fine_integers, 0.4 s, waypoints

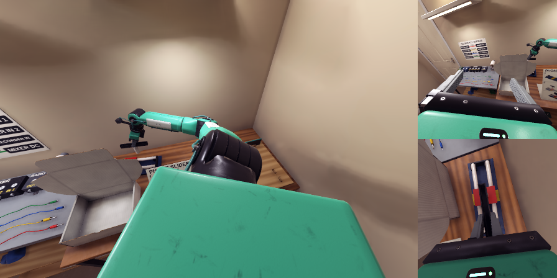R 637 -553 228, 38 17 -91, 38 -93 -1, 16. L 484 193 649, 72 -64 -27, -69 -61 -39, 110. Base. Head -78 45. Camera 72 -81 851, 15 -69 -71, -98 -21 0
63673,-55287,22821,-29276,-5706,-6280,1633,48391,19317,64913,19899,-12899,17692,11000,0,0,0,-13607,7842

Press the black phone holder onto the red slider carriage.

70045,-51491,18858,-29085,-6234,-6380,0,48286,19298,64948,19868,-12896,17716,11000,6,-15,8,-13605,7841
